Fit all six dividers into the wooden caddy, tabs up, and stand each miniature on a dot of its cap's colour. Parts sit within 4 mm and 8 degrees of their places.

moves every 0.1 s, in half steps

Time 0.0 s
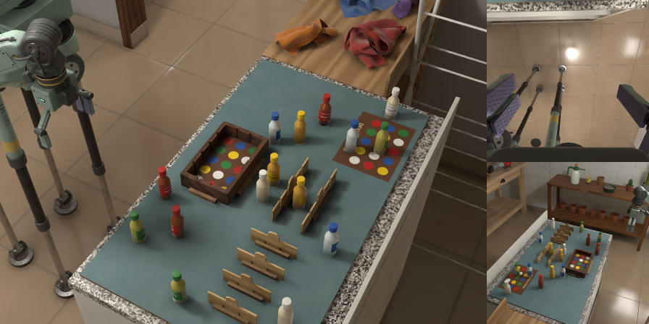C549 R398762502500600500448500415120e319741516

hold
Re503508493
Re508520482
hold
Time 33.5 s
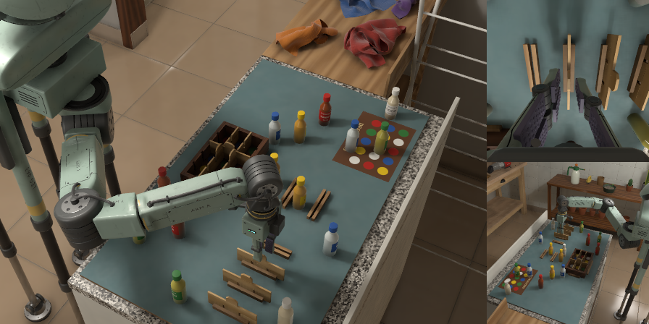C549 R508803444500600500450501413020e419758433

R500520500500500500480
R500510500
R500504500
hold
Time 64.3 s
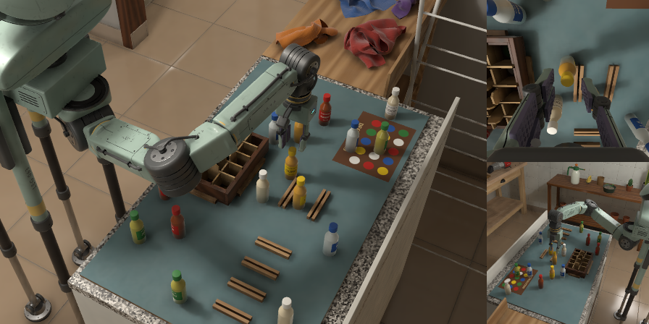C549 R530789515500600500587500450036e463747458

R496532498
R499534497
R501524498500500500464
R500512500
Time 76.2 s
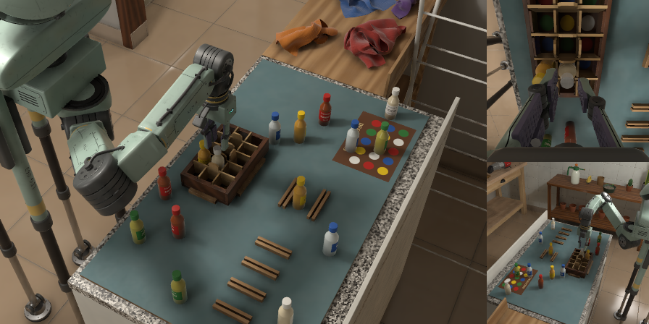C549 R483788515500600501587500451027e432741442

R554478547e571488537
R568492560e598510544
R574498566e595502554
R574500566e581490561
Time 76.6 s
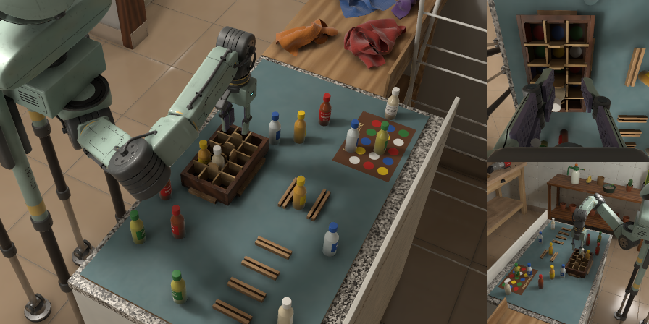C549 R495784525500600500587501451036e450739451

R574500566e571488563
R576502567e572498566
R575502565e577522564
R564510558e569530558
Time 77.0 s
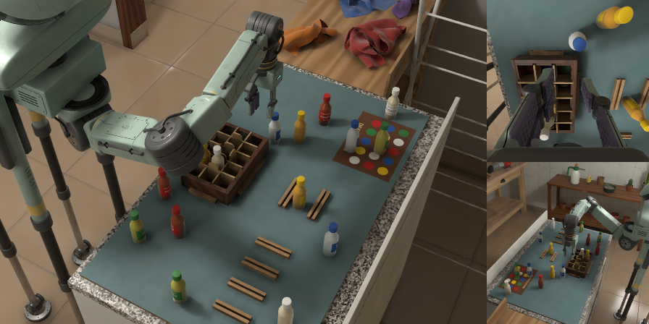C549 R513784541499600500587501451036e466740465

R549522543
R530528526
R516524513
R505516504
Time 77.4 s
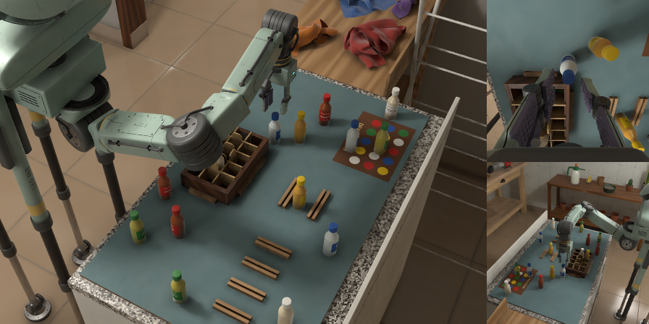C549 R520789548500600500587500451036e474744472

hold
R501502498
hold
hold
hold
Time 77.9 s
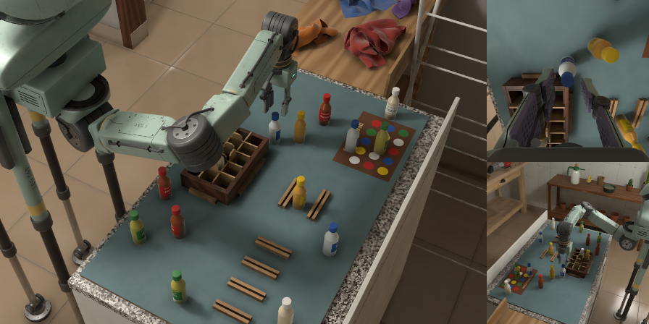C549 R521790547500600500587500451036e474744472

R498516499
R497532497
R499534497
R500524500500500500464
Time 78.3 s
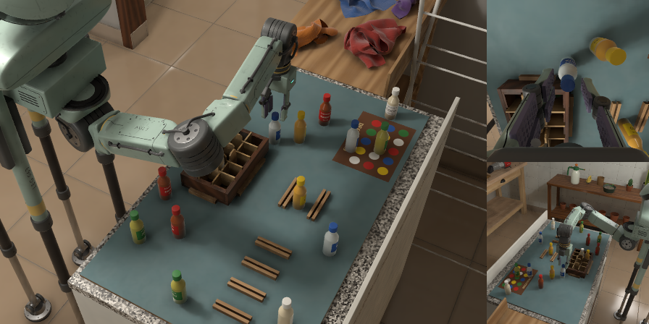C549 R520794547500600500587500451036e474747470

R500512500
R500506500e498496499
hold
hold
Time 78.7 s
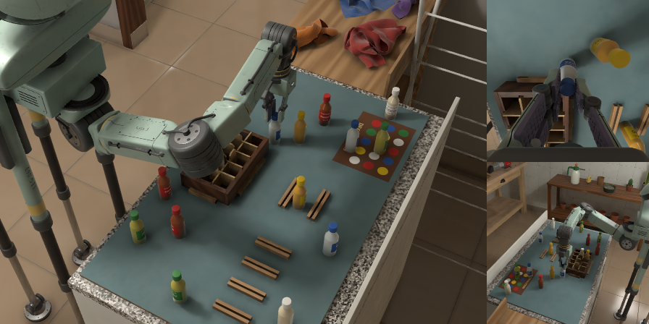C549 R520796547500600500587500451018e474747470

hold
hold
hold
R500482500
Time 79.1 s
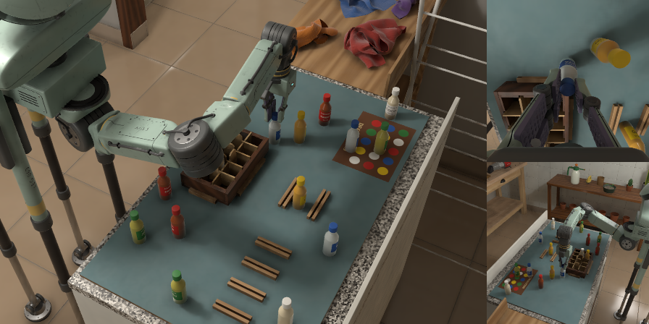C549 R520796547500600500587500451018e474747470

R498460499
R496432500
R490416498e487460510
R479406493e480452507
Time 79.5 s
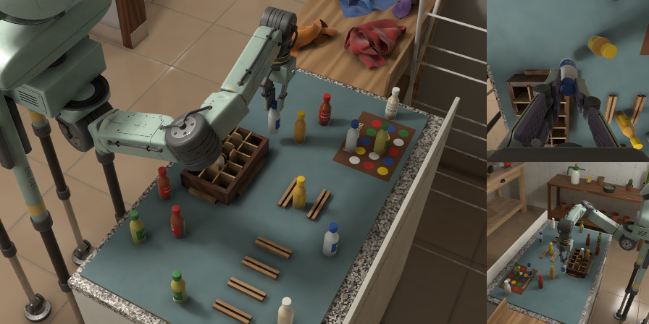C549 R519784547500600501587500451018e472742472

R464410489e474456500
R445428485e468466484
R430456481e462478471
R425490477e462492462
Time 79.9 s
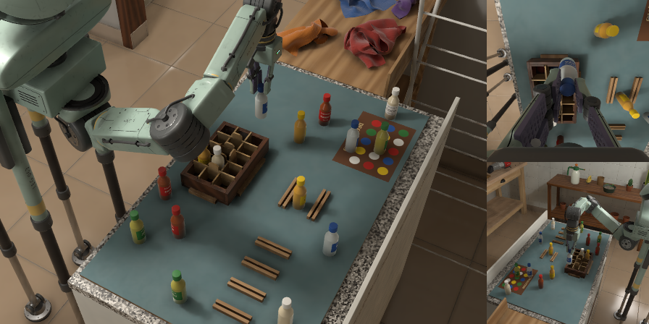C549 R511769545501600501587500451018e466734469

R429514478
R450528485
R475530493
R492524499
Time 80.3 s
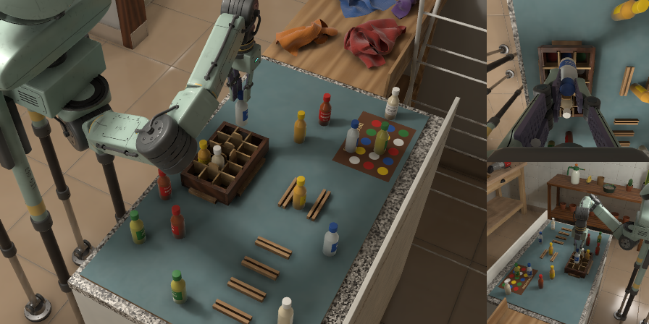C549 R498772541501600500587499451018e461736462

R498516499
hold
hold
hold
